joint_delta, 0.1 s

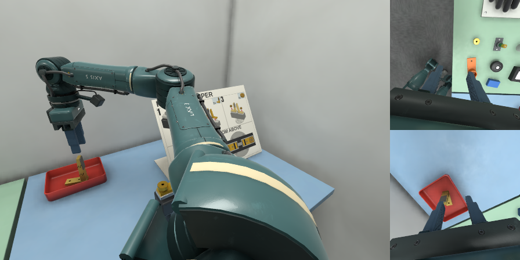R joints 125 64 -121 74 -75 95 -21, 480 -482 947, 0 1 -100, -46 89 1, 44. L joints 110 29 -89 84 -74 103 -90, 490 131 998, 0 1 -100, 56 -83 -1, 51. Torso joints 265. Base. Head -78 26. Camera 48 -90 1224, 19 -88 -44, -98 -21 0

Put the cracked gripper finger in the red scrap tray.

done
